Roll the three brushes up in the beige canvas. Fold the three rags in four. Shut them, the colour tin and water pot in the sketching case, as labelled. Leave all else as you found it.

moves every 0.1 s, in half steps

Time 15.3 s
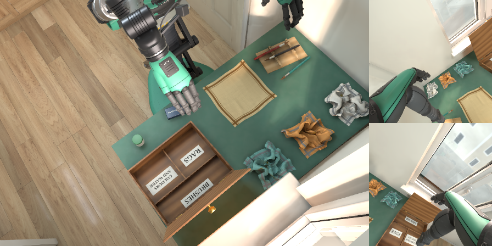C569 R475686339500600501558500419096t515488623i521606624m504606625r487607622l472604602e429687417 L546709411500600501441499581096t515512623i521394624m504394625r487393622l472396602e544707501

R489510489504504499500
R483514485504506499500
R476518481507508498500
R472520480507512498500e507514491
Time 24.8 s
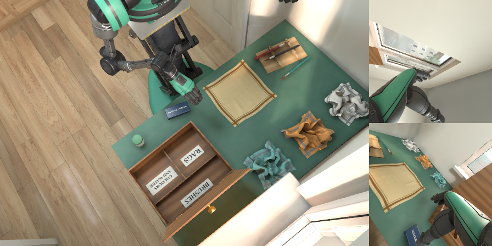C569 R465811398500600500583500444096t515488623i521606624m504606625r487607622l472604602e377804437 L549672417460412473484478596096t515512623i521394624m504394625r487393622l472396602e545765514

L564520530484574649500e466562497
L553540512485582643500
L538560498482584638500
L523576484483584636500
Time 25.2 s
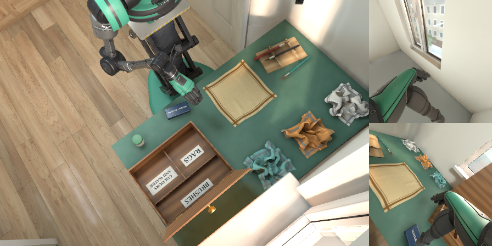C569 R465811398500600500583500444096t515488623i521606624m504606625r487607622l472604602e377804437 L564679421547414480550507587096t515512623i521394624m504394625r487393622l472396602e538777514

L509588475482584634500e461548491
L495598472482582632500
L485608471484576633500
L475622472487570636500e455544504
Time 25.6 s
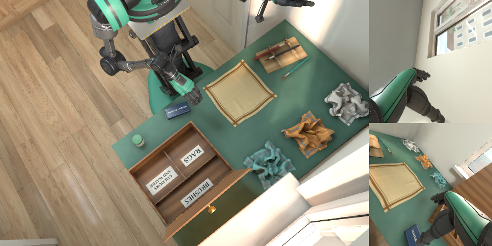C569 R465811398500600500583500444096t515488623i521606624m504606625r487607622l472604602e377804437 L564705413579487440547576545096t515512623i521394624m504394625r487393622l472396602e530786513

L467642476495562640500e452544516
L469668491505548640500e448546529
L478692511521530626500e445544543
L496706536538512602500e447536556
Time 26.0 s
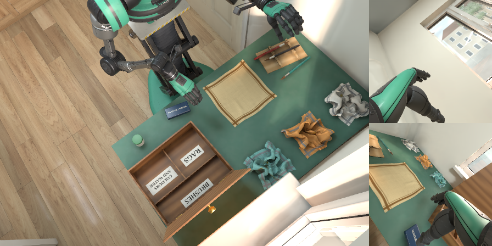C569 R465811398500600500583500444096t515488623i521606624m504606625r487607622l472604602e377804437 L558743412538552424478585547096t515512623i521394624m504394625r487393622l472396602e519796519

L510706561552500573500e454526562
L519696580559496548500e462516564
L519680595562496532500e468510564
L517658602560498523500e473502559
